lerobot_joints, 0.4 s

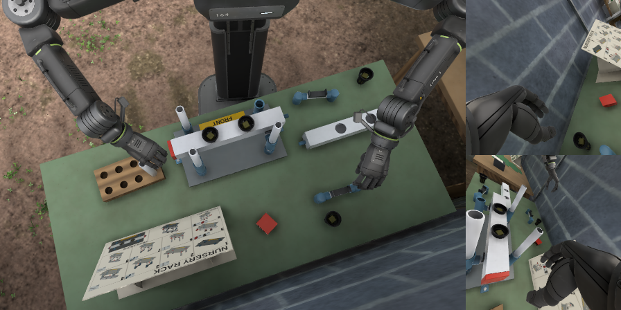R joints 78 79 -94 112 105 -44 -38, 446 -280 295, 1 1 -100, 50 87 1, 52, tips 12 7 104, 18 71 105, 3 71 105, -11 71 102, -23 74 92. L joints 88 73 -105 111 50 -28 42, 552 281 323, 24 -9 -97, -91 33 -26, 24, tips 13 -21 105, 17 -58 106, 4 -58 105, -10 -58 102, -23 -60 92. Torso joints 862. Base. Camera 700 -63 1215, -25 1 -97, 5 100 0
{"right_j1.pos": 78.3, "right_j2.pos": 79.0, "right_j3.pos": -93.9, "right_j4.pos": 111.9, "right_j5.pos": 105.0, "right_j6.pos": -44.1, "right_j7.pos": -38.2, "right_grip.pos": 65, "right_thumb_x.pos": 12.4, "right_thumb_y.pos": 6.5, "right_thumb_z.pos": 104.3, "right_index_x.pos": 18.1, "right_index_y.pos": 71.1, "right_index_z.pos": 104.9, "right_middle_x.pos": 3.0, "right_middle_y.pos": 71.3, "right_middle_z.pos": 105.3, "right_ring_x.pos": -10.9, "right_ring_y.pos": 71.5, "right_ring_z.pos": 102.4, "right_little_x.pos": -22.8, "right_little_y.pos": 73.6, "right_little_z.pos": 91.6, "left_j1.pos": 88.2, "left_j2.pos": 72.7, "left_j3.pos": -105.1, "left_j4.pos": 110.8, "left_j5.pos": 50.0, "left_j6.pos": -28.0, "left_j7.pos": 42.2, "left_grip.pos": 30, "left_thumb_x.pos": 12.7, "left_thumb_y.pos": -21.0, "left_thumb_z.pos": 104.7, "left_index_x.pos": 17.3, "left_index_y.pos": -57.8, "left_index_z.pos": 105.7, "left_middle_x.pos": 3.6, "left_middle_y.pos": -57.9, "left_middle_z.pos": 105.0, "left_ring_x.pos": -10.4, "left_ring_y.pos": -58.2, "left_ring_z.pos": 101.9, "left_little_x.pos": -23.1, "left_little_y.pos": -60.3, "left_little_z.pos": 91.9, "t1.pos": 862.0, "forward.pos": 0.0, "left.pos": 0.0, "turn_left.pos": 0.0}

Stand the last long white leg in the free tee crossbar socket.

{"right_j1.pos": 73.8, "right_j2.pos": 77.7, "right_j3.pos": -100.7, "right_j4.pos": 98.3, "right_j5.pos": 117.2, "right_j6.pos": -38.7, "right_j7.pos": -60.3, "right_grip.pos": 65, "right_thumb_x.pos": 12.4, "right_thumb_y.pos": 6.6, "right_thumb_z.pos": 104.3, "right_index_x.pos": 18.2, "right_index_y.pos": 71.2, "right_index_z.pos": 104.9, "right_middle_x.pos": 3.0, "right_middle_y.pos": 71.5, "right_middle_z.pos": 105.3, "right_ring_x.pos": -10.9, "right_ring_y.pos": 71.7, "right_ring_z.pos": 102.4, "right_little_x.pos": -22.8, "right_little_y.pos": 73.8, "right_little_z.pos": 91.6, "left_j1.pos": 88.3, "left_j2.pos": 72.7, "left_j3.pos": -105.1, "left_j4.pos": 110.9, "left_j5.pos": 50.0, "left_j6.pos": -28.0, "left_j7.pos": 42.2, "left_grip.pos": 31, "left_thumb_x.pos": 12.9, "left_thumb_y.pos": -20.9, "left_thumb_z.pos": 104.7, "left_index_x.pos": 17.2, "left_index_y.pos": -58.0, "left_index_z.pos": 105.7, "left_middle_x.pos": 3.6, "left_middle_y.pos": -57.9, "left_middle_z.pos": 105.0, "left_ring_x.pos": -10.5, "left_ring_y.pos": -58.5, "left_ring_z.pos": 102.6, "left_little_x.pos": -23.0, "left_little_y.pos": -60.7, "left_little_z.pos": 91.9, "t1.pos": 861.6, "forward.pos": 0.0, "left.pos": 0.1, "turn_left.pos": 0.0}
